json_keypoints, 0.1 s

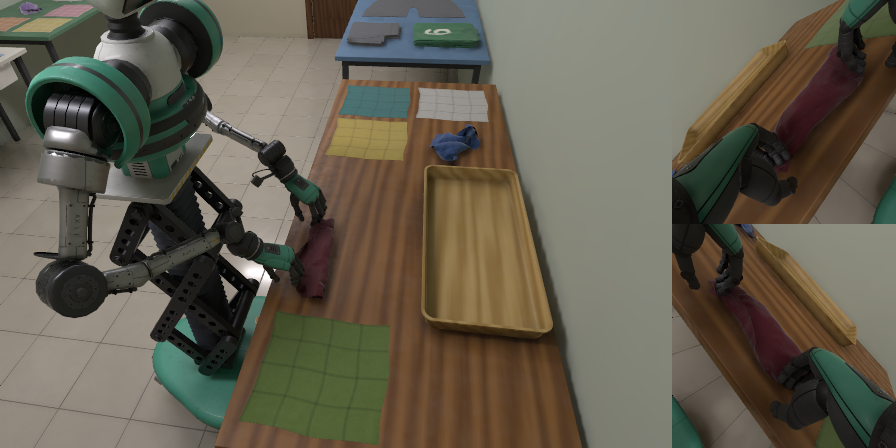R 290 -96 801, 4 2 -100, 94 34 4, 26, tips 15 26 125, 21 67 125, 4 67 125, -13 68 122, -28 70 110. L 305 130 803, 3 -1 -100, -93 36 -3, 26, tips 15 -27 124, 21 -67 125, 4 -67 125, -13 -68 122, -28 -70 109. Base. Camera 575 -858 1680, -14 74 -66, 99 15 -3
{"right": {"points": [285.9, -98.0, 920.7, 268.8, -103.9, 799.9, 311.9, -88.3, 801.7], "thumb": [14.8, 26.5, 124.6], "index": [20.9, 67.4, 125.3], "middle": [3.9, 67.4, 125.2], "ring": [-12.8, 68.0, 121.8], "little": [-27.6, 69.7, 109.6]}, "left": {"points": [301.4, 130.9, 923.4, 284.1, 138.2, 802.7, 326.7, 121.7, 804.3], "thumb": [14.8, -26.6, 124.4], "index": [20.8, -67.2, 125.2], "middle": [4.0, -67.4, 125.3], "ring": [-12.8, -68.2, 121.7], "little": [-27.6, -69.9, 109.3]}, "base": [0.0, 0.0, 0.000]}

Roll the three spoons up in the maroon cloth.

{"right": {"points": [279.2, -97.8, 921.2, 260.9, -103.8, 800.3, 306.4, -88.1, 802.3], "thumb": [14.8, 24.7, 124.6], "index": [20.9, 68.8, 125.3], "middle": [3.9, 68.9, 125.2], "ring": [-12.8, 69.5, 121.8], "little": [-27.6, 71.3, 109.6]}, "left": {"points": [293.4, 131.0, 924.2, 275.0, 138.7, 803.4, 319.9, 121.6, 805.1], "thumb": [14.9, -25.7, 124.4], "index": [20.7, -68.5, 125.1], "middle": [4.0, -69.1, 125.3], "ring": [-12.7, -68.9, 121.7], "little": [-27.6, -71.1, 109.3]}}
